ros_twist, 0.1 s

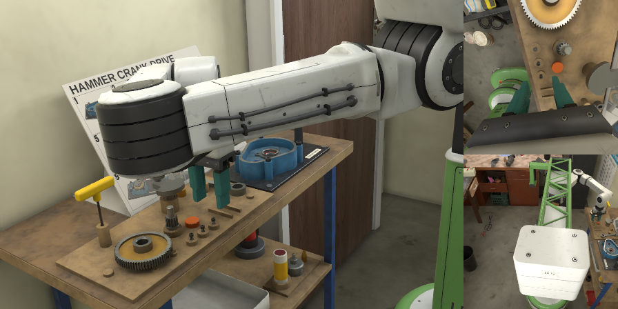R 405 -356 936, -1 0 -100, 11 -99 0, 46. Base. Camera 983 283 1376, -65 -65 -38, -68 73 -7

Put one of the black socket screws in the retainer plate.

twist: {linear: {x: 0.003, y: 0.001, z: -0.034}, angular: {x: 0.00, y: 0.00, z: 0.00}}
gripper: {position: 0.022}
cmd_vel: {linear: {x: 0.000, y: 0.000}, angular: {z: 0.00}}
